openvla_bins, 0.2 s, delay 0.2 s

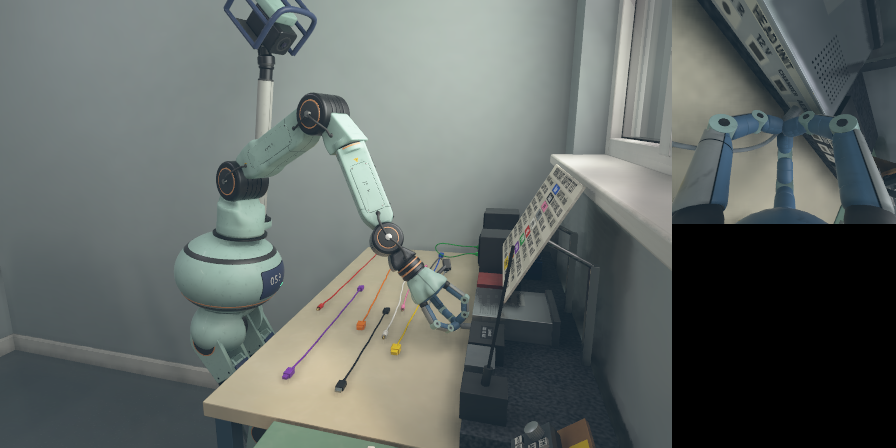R 277 226 1021, 64 76 -12, -2 -14 -99, 1, tips 0 -9 133, 6 3 130, -8 6 133. Base. Camera 487, -3 -98 -21

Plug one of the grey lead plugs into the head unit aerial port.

133 128 126 128 128 128 0 128 128 128 128 128 128 128 128 128 128 128 128
